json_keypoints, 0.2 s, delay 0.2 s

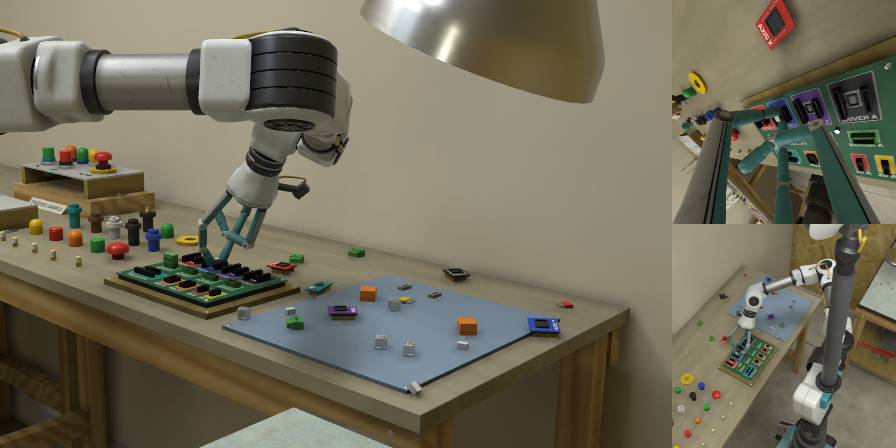R 492 -130 27, 1 51 -86, -83 -48 -29, 35, tips 0 -13 199, -38 -22 123, -13 5 200. Base. Camera -448 -1244 418, 72 66 -22, 67 -74 2
{"arm": {"points": [491.8, -191.9, 130.0, 515.1, -117.4, 34.8, 469.8, -143.6, 19.0], "thumb": [0.0, -13.2, 199.2], "index": [-38.1, -22.2, 122.8], "middle": [-12.7, 5.5, 200.2]}, "base": [0.0, 0.0, 0.000]}

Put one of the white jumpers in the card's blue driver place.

{"arm": {"points": [492.2, -192.0, 129.2, 516.1, -117.3, 34.1, 469.5, -144.2, 17.9], "thumb": [0.0, -19.2, 199.2], "index": [-37.7, -22.2, 123.1], "middle": [-15.7, 7.4, 200.2]}}
